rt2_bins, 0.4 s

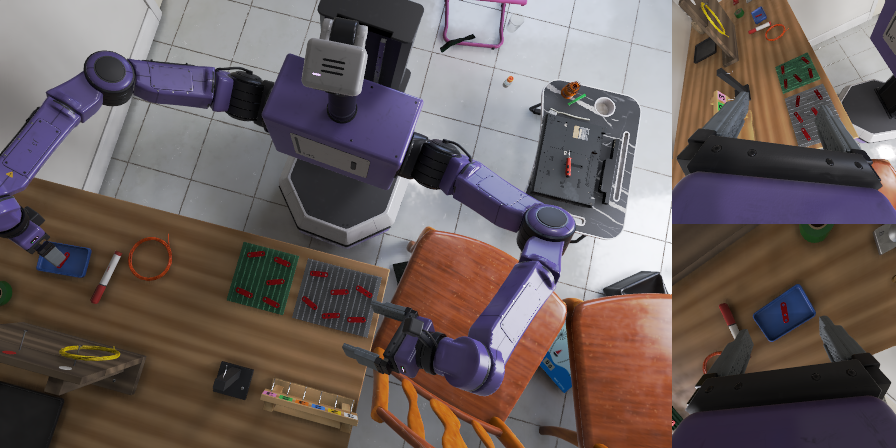R 573 -529 916, 32 -7 -95, -20 -98 1, 94. L 478 204 1043, 6 -81 -59, -86 25 -44, 94. Base. Camera 434 132 1866, -15 -6 -99, -35 94 0

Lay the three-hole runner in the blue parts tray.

1 128 128 128 128 128 128 0 128 128 128 128 128 128 0 128 128 128
